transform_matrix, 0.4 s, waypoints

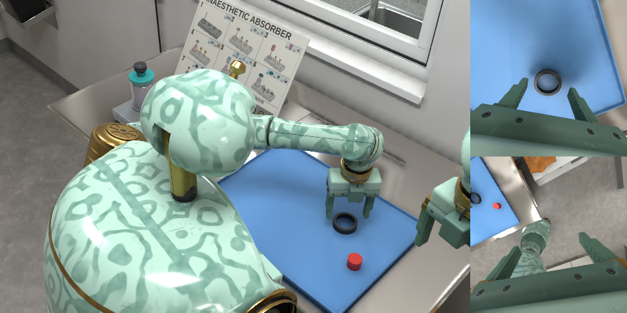R 331 -279 361, 0 0 -100, -5 -100 0, 110. L 521 71 49, 0 0 -100, 82 -58 0, 76. Base. Camera -208 -497 993, 44 61 -66, 81 -58 0
right matrix: 0.999 -0.047 0.000 0.331 -0.047 -0.999 -0.002 -0.279 0.000 0.002 -1.000 0.361; gripper: 0.110
left matrix: 0.575 0.818 -0.002 0.521 0.818 -0.575 0.002 0.071 0.000 -0.002 -1.000 0.049; gripper: 0.076
base: 0.000 0.000 0.000

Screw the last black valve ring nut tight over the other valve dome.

left matrix: 0.575 0.818 -0.002 0.520 0.818 -0.575 0.002 0.070 0.000 -0.003 -1.000 0.020
